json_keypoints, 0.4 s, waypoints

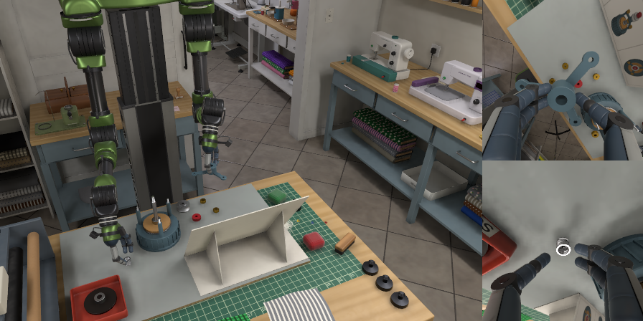R 602 -283 896, 8 23 -97, -89 46 4, 36, tips 0 -27 145, 12 26 146, -12 26 146. L 464 110 1083, -3 2 -100, 82 -58 -3, 34, tips 0 26 145, 12 -25 147, -12 -25 147. Base. Camera 1696 -336 1971, -76 35 -55, 42 91 0
{"right": {"points": [593.1, -310.2, 1013.0, 627.1, -296.0, 895.4, 577.4, -270.3, 897.5], "thumb": [0.0, -27.2, 145.3], "index": [11.5, 26.2, 146.2], "middle": [-11.5, 25.7, 146.4]}, "left": {"points": [467.9, 108.1, 1203.4, 486.1, 94.6, 1082.6, 442.4, 125.5, 1084.4], "thumb": [0.0, 25.7, 144.9], "index": [11.5, -24.6, 146.6], "middle": [-11.5, -25.3, 146.7]}, "base": [0.0, 0.0, 0.000]}

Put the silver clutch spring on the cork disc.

{"right": {"points": [592.8, -310.7, 989.0, 618.9, -292.4, 871.8, 585.2, -275.0, 873.1], "thumb": [0.0, -15.2, 145.3], "index": [11.5, 15.2, 146.2], "middle": [-11.5, 14.7, 146.4]}, "left": {"points": [468.0, 108.4, 1203.9, 480.2, 99.0, 1083.3, 448.5, 121.4, 1084.7], "thumb": [0.0, 12.2, 140.9], "index": [11.5, -13.6, 143.6], "middle": [-11.5, -12.5, 142.8]}, "base": [0.0, -0.2, 0.000]}
